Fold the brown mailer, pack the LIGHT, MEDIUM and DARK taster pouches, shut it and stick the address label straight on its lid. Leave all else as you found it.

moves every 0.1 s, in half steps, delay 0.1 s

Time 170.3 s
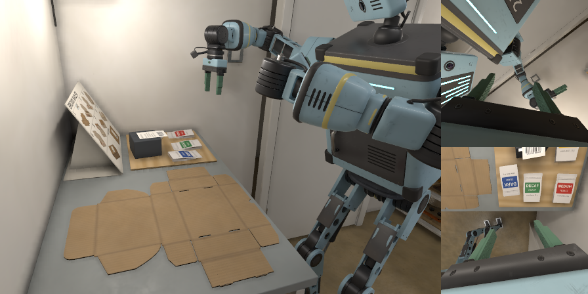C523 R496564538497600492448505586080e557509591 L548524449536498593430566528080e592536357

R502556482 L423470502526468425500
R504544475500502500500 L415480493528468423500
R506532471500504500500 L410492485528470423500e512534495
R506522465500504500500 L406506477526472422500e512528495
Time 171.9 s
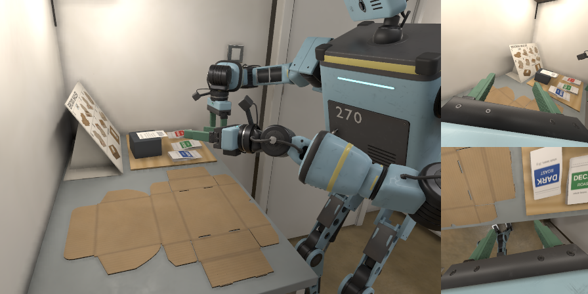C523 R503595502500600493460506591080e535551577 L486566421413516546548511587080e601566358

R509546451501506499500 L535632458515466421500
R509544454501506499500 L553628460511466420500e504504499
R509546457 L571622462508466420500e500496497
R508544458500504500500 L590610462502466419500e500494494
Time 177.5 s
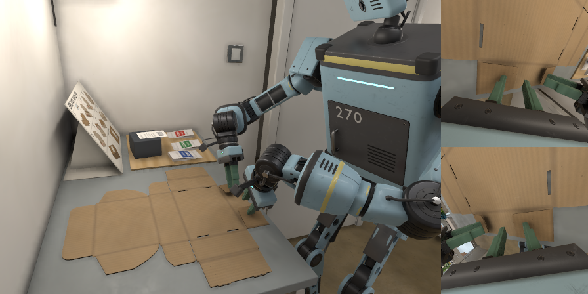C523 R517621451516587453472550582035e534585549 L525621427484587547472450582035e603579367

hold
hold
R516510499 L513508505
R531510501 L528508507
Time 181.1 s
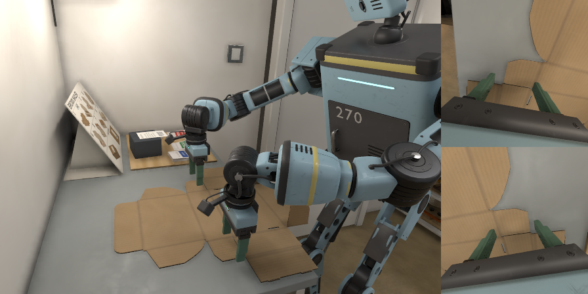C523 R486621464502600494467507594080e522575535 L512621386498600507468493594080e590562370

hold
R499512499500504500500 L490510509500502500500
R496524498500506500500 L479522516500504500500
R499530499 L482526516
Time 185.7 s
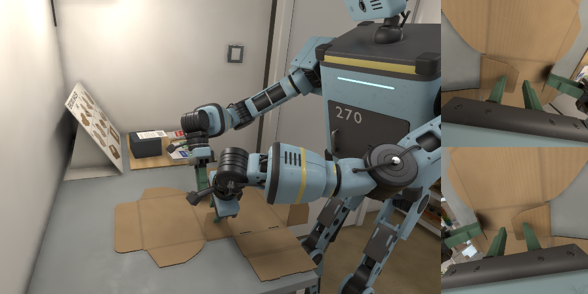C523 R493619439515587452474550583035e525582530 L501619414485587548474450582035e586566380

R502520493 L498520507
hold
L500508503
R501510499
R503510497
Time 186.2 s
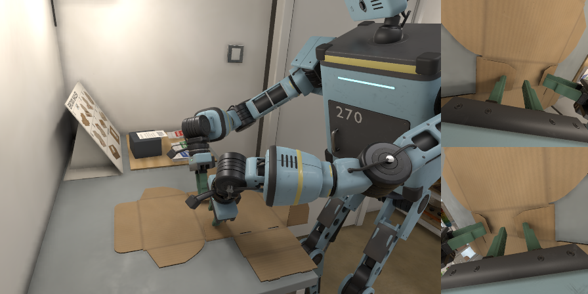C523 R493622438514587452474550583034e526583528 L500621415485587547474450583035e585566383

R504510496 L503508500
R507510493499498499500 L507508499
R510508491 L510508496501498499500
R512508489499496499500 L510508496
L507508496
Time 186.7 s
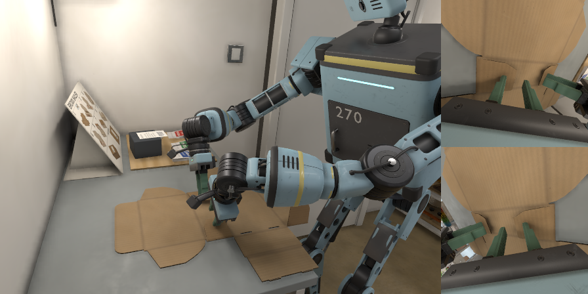C523 R494622437514587453473550583035e526583528 L501621414484587547473450582034e586568382

hold
hold
R498490513 L508488485496498504500e516500467
R493470531 L513468469491498511500
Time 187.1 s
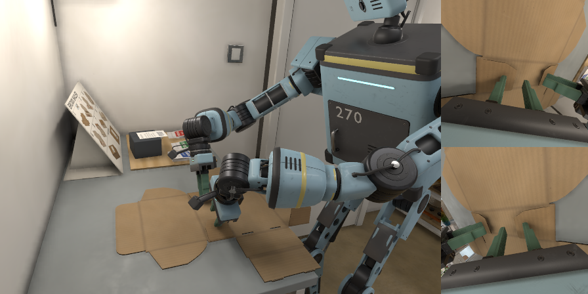C523 R494622437515587453472550582035e526583528 L502621414484587547473450582034e587568381

R485454543 L513454461488498514500
R487452545501500499500 L513452464488498514500
R487462533515498492500 L515454472488496516500
R491474519526494487500 L522456480483494520500
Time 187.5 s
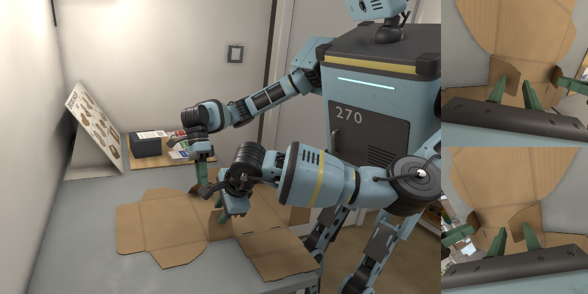C523 R492614445516587453473550582035e525580534 L505613407475588540476455586035e594568369

R492480510530494486500 L538456485480492526500
R494484508529494487500 L550454490477490529500
R494484511527494489500 L564464499476490530500
R492482512529494487500e474456456 L576482512474490534500
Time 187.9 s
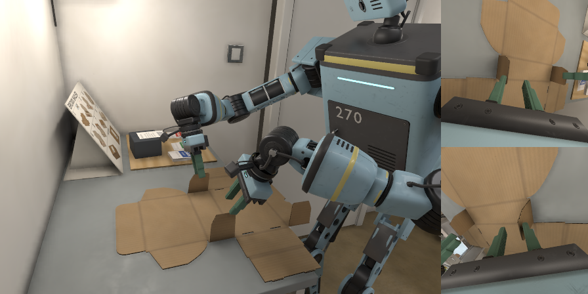C523 R490609448526593472473535590035e519573525 L512603403457587524478464591035e604569357

R490484512530494486500e471442453 L587498521473488536500
R485486513532494484500e474438448 L591502525470488538500
R484490512532492484500e479438435 L591504528470488541500
R481496512533492486500e485442424 L592506530471486540500
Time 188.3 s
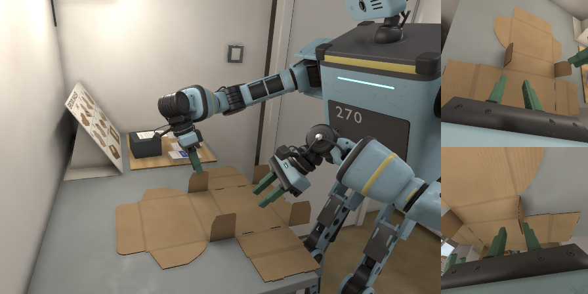C523 R488606450536593495471517594035e514562515 L530601407434575502478478595035e618575350

R478498509529494487500e495450420 L589502527470486538500e532544517
R486500505517498492500 L588504525470486538500e526542522
L582504525471488537500e525548531
L574504525476490533500e525546534
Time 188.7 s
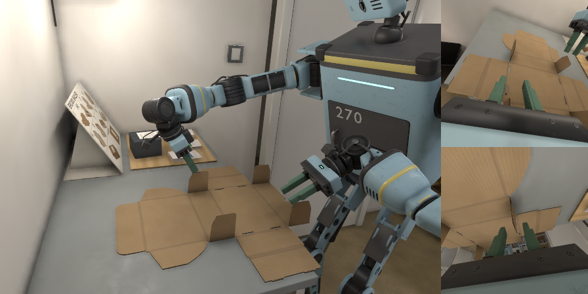C523 R484606452545588515468501595035e512552501 L550602413416551481473492596035e626585353

L559502520480492526500e518536529
R500500500 L534500510487494515500
hold
hold
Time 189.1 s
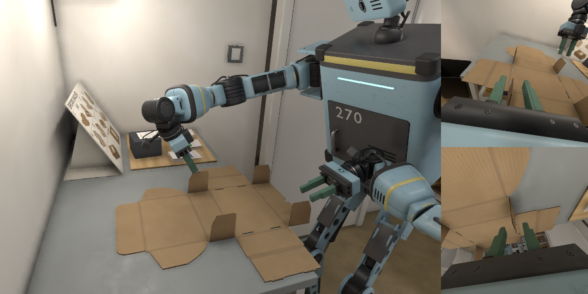C523 R484606452544588515468500595035e512553501 L563603417410531470468500595035e631593359

L497500500500500500500
hold
hold
R501524501 L499532499
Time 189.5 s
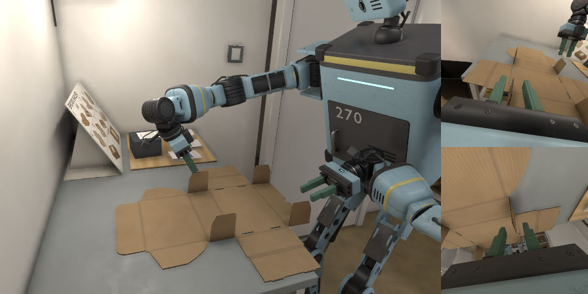C523 R484606452544588515468500595035e512553501 L563603417410531469467500595035e630593359

R504546502 L497560497500502500500e519504497
R504558502 L497572497e517506498
R503550500500502500500 L496564498e513506502
R503534500 L499542499
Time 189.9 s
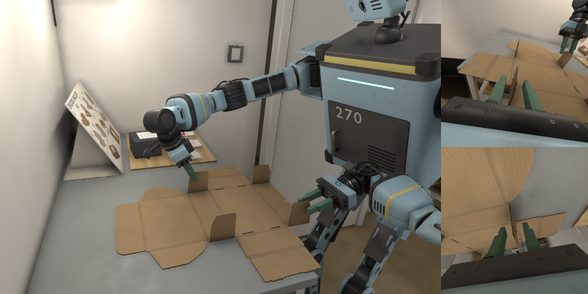C523 R485615453545588515468500595035e513556500 L562615416410531470468500595035e633594359

hold
hold
R500500500500500500465 L500500500500502500465
hold
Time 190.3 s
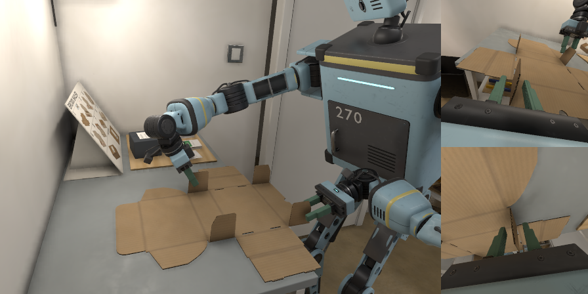C523 R485618453545588515469500595035e514558499 L562618416410531470468500595035e634595360

L500500500500500500500
hold
hold
hold
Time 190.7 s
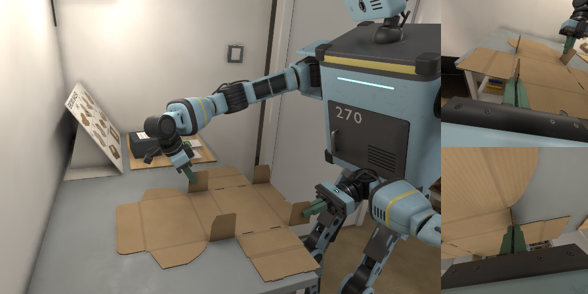C523 R485618453545588515469500595002e514558499 L562618416410531470468500595002e635595359

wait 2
R499502501 L494494500505500485500
R499502501500500503500 L490490498510500469500
R500500503498500507500 L487488498512500465500
R503498503497500511500 L486490497513500464500e469480493
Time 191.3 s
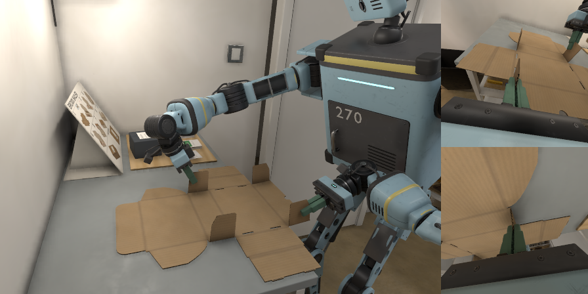C523 R486618453544589515468500595002e514558499 L561617416415545472468500595002e633594359

R506496503495500521500 L485490495512500462500
R510494505492500529500 L485492495512500462500
R511492506488500535500 L485494495512500462500
R514492506487500536500 L482494495512500462500
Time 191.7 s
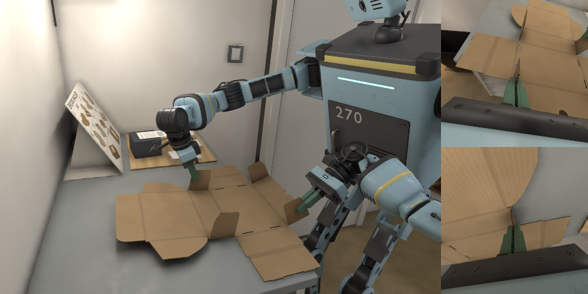C523 R487616453529595510469500595002e513559511 L558614415430568477469500595002e627590358

R515494508488498538500 L482496495513498461500e463480501
R518496508490498536500 L482496495513498464500
R518498508490500536500e504496558 L482498495513500464500
R519500509490500536500 L482498495513500464500
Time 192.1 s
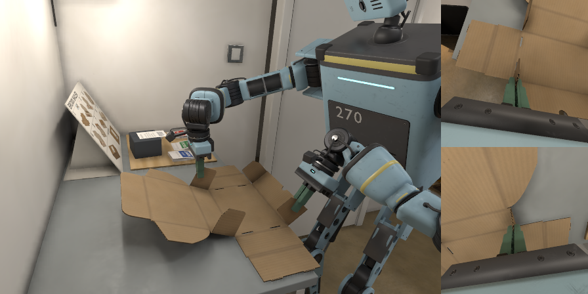C523 R490613454503600501469500595002e513560526 L554613414452586484469500595002e619586358

R519502509488498535500 L480500493512498462500
R519504509488498535500 L479502495512500462500e460472507
R519506509491498535500 L480504496513500464500e456454497
R521508508491498535500 L482504495512500465500e455444492
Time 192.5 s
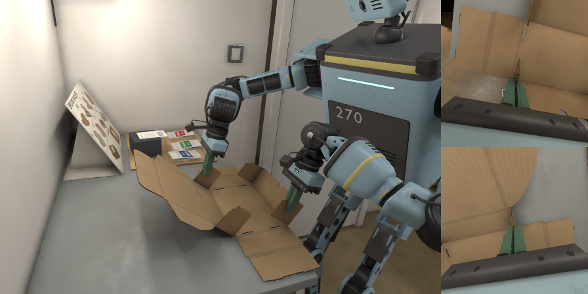C523 R494611456476597491469501595002e515559537 L550613412478597493469500595002e612582360

R521512508491498535500 L482506495512498465500e456444497
R519514509490498534500 L480506493512498465500e460456507
R519516509491498532500 L480506493512500465500e461466514
R519518509491498532500 L482508495510500466500e462470518
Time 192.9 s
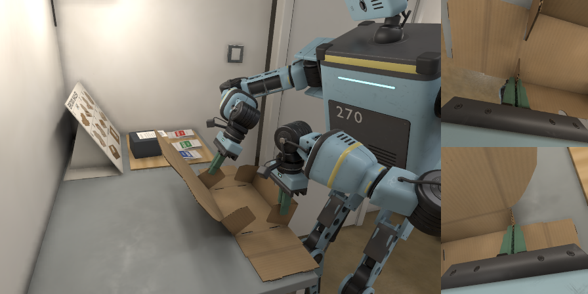C523 R499611457451585483469501595002e517561543 L547614411505600502469500595002e603571360

R518520508491500532500 L485508495510498469500e468478521
R518522508491500532500 L487508495508498473500e472480523
R518524508493498531500 L490508498507500480500e476482519
R515524508493498531500 L493504498505500485500e482484513
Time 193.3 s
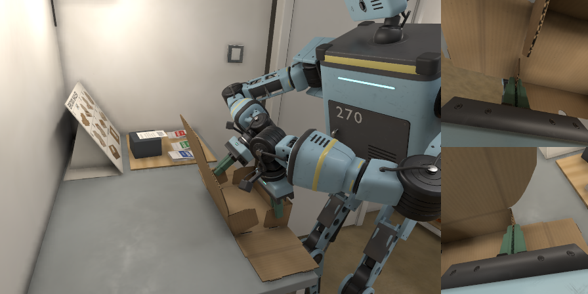C523 R503612458429567476469501595002e520567546 L544616410526596509468500595002e595565364

R514526506493500528500
R513526505495500524500
R510526505498500518500
R507526505499498511500
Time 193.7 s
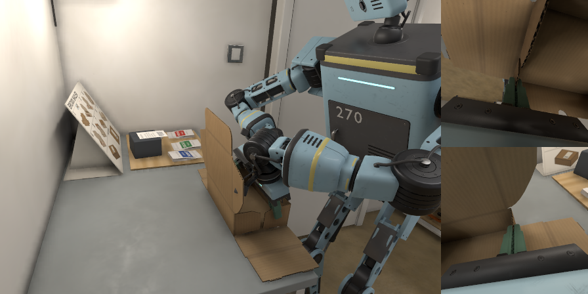C523 R506614459416546472469501595002e524574546 L543616410530595510468500595002e593563366

R503524503
R503524503
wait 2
R503520503 L497498500502500496523
R503516503 L499492499501500499500
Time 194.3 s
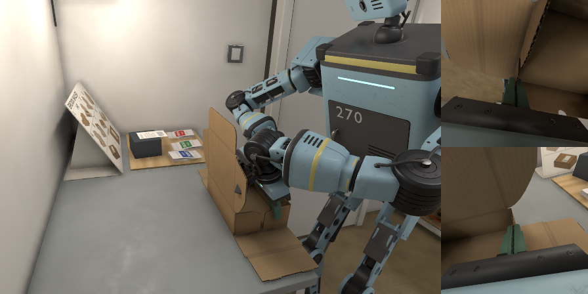C523 R506614460415544472469501595002e525575546 L543617410529595510468500595002e593563366

L502460493507500510500
L506432483513500523500
L519444458517498531500
L531476436517498531475
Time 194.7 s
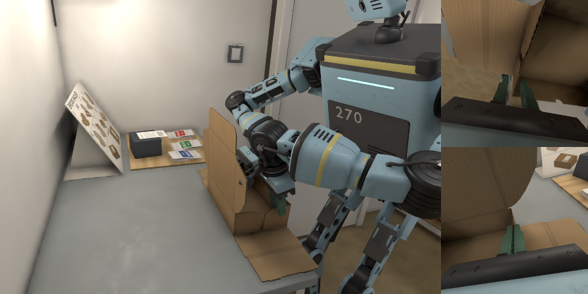C523 R506614459415544471469501595002e525575546 L544609409521597514469493595025e597562360

L538504422517498531500
L539520421517500531500
L539526421517500531500e626512439
L539526421517498531500e628504451
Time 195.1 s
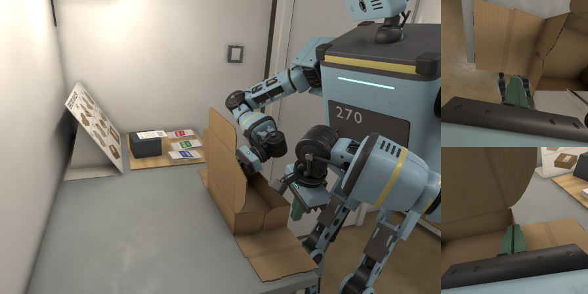C523 R506614460415544471469501595002e525575546 L552607393498596527472474592000e620565343

L539528421517498531500
L538532422516498529500
L531548436513498526500
L523564452510498520500
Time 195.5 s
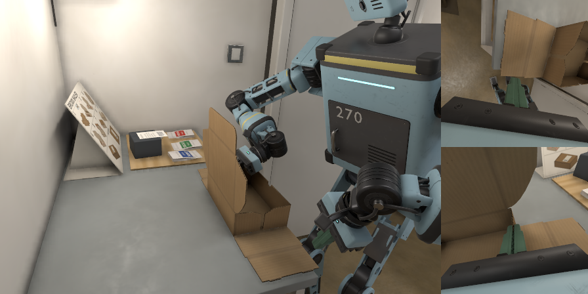C523 R506614460415544471469501595002e525575546 L560613376476589538479457588000e648565334

L513580472505500512500
L503582492
L500554503
L499518501
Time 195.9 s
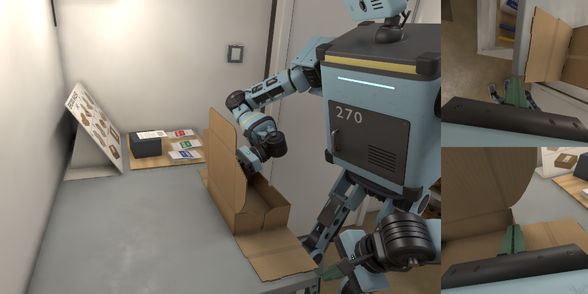C523 R506614460415544471469501595002e525575546 L564629370467585542483451586000e657570336

hold
hold
L493504522
L487500542501500499500
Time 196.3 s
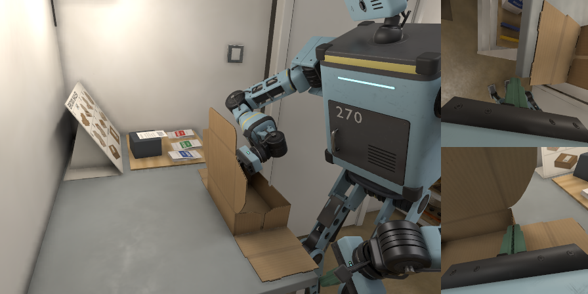C523 R506614460415544471469501595002e525575546 L564631370467585541483451586000e657571337

L487474542504500496500
L490444528505500493500e481482491
L489434526503500494500
L486442526500500494500
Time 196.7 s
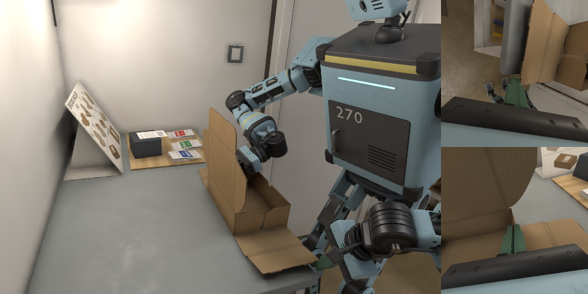C523 R506614460415544472469501595002e525575546 L562624377470585543481450585000e653570336

L485446525500500494500
L486446523497500494518
L482436530494500487500
L475428541490500480537
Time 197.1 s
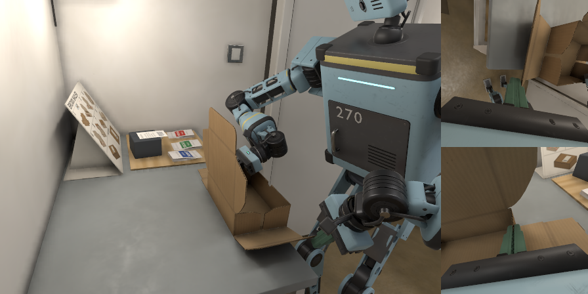C523 R506614460415544472469501595002e525575546 L559612381474587541478453586006e648567335

L469434555487500477500
L469446564486500475527
L466462572484500474500e382474537
L465476575483500472513
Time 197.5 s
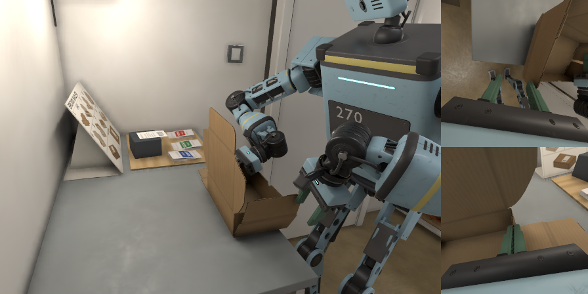C523 R506614460415544472469501595002e525575546 L553599393489594532471466589054e628563338

L471494567483500472500
L479510557482502471508
L484522547483504469500
L485526540484504471500e432482559
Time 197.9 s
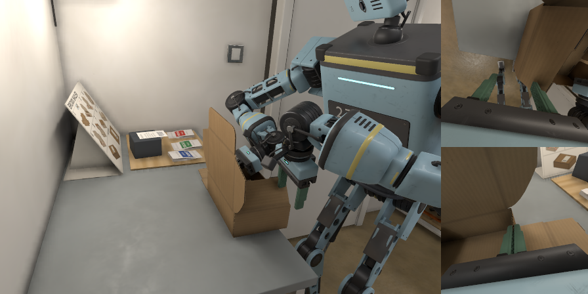C523 R506614460415544472469501595002e525575546 L548598407510598519467485593071e605559350

L487532533489504473500e442476553
L489536526491506473500e452486552
L494542517497504476500e467498544
L497548508504502480487e480502529
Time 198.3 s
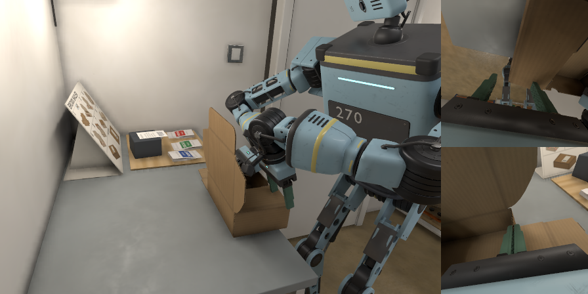C523 R506614460415544472469501595002e525575546 L546605413532594511469500595071e592555362

L499554501505500487500e492512518
L500560497502500496484e501524513
L500564500e505528512
L500562497499500501480
